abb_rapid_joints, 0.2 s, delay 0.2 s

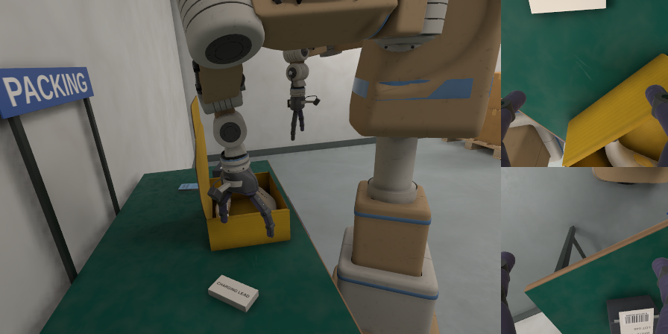R joints 87 45 -95 113 -84 -6 69, 347 -289 189, 1 0 -100, 1 100 0, 126, tips 0 -74 146, 0 74 147. L joints 93 48 -123 112 -57 -6 -40, 318 309 121, -3 -8 -100, 98 -18 -1, 114, tips 0 66 146, 0 -65 147. Torso joints 618. Base. Camera 60 812 475, 40 -85 -35, -92 -39 -8
T_ROB_R: MoveAbsJ [87.4,44.8,-94.9,113.4,-84.2,-5.5,68.8], vmax, fine, tool0;
T_ROB_R: g_MoveTo 126.1;
T_ROB_R: Set_thumb [0.0,-74.5,146.1];
T_ROB_R: Set_index [0.0,73.8,146.7];
T_ROB_L: MoveAbsJ [93.4,48.2,-123.0,112.1,-57.0,-5.6,-40.2], vmax, fine, tool0;
T_ROB_L: g_MoveTo 114.4;
T_ROB_L: Set_thumb [0.0,66.4,146.4];
T_ROB_L: Set_index [0.0,-64.5,146.8];
Set_torso [617.7];
Set_base [0.0,0.0,0.0];

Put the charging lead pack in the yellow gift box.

T_ROB_R: MoveAbsJ [87.5,44.8,-94.8,113.2,-84.3,-5.3,68.8], vmax, fine, tool0;
T_ROB_R: Set_thumb [0.0,-74.4,146.1];
T_ROB_R: Set_index [0.0,73.6,146.8];
T_ROB_L: MoveAbsJ [86.5,56.9,-123.8,102.1,-53.7,-9.1,-56.3], vmax, fine, tool0;
T_ROB_L: g_MoveTo 113.7;
T_ROB_L: Set_thumb [0.0,65.2,146.4];
T_ROB_L: Set_index [0.0,-64.9,146.5];
Set_torso [616.9];
